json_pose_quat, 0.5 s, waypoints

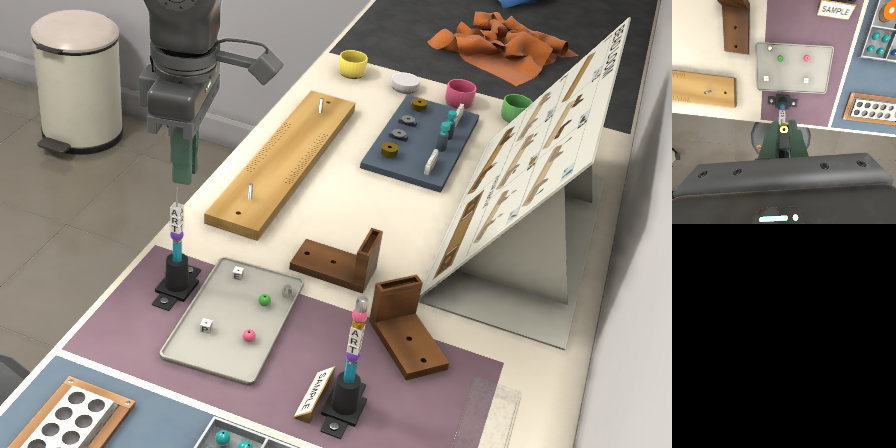R 533 -13 1006, 0 0 -100, 12 -99 0, 12. Camera 849 -772 1571, -14 78 -61, 96 26 11
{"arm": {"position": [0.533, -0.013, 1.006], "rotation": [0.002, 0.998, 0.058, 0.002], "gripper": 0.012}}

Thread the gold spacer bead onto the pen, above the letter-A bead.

{"arm": {"position": [0.522, -0.010, 1.004], "rotation": [0.001, 0.998, 0.058, 0.001], "gripper": 0.009}}
